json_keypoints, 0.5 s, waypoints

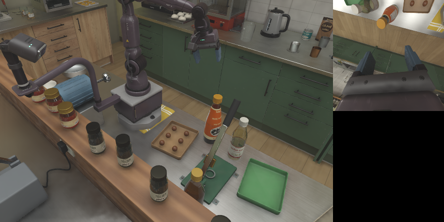R 309 122 412, 24 14 -96, -89 -36 -27, 74. Camera 782 -612 832, -54 56 -63, 72 69 1
{"arm": {"points": [280.3, 105.7, 527.1, 350.5, 139.4, 424.4, 266.7, 105.2, 398.9]}}

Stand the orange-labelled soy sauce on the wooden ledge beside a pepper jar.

{"arm": {"points": [253.8, 102.2, 463.9, 327.7, 154.6, 372.3, 285.6, 76.3, 341.7]}}
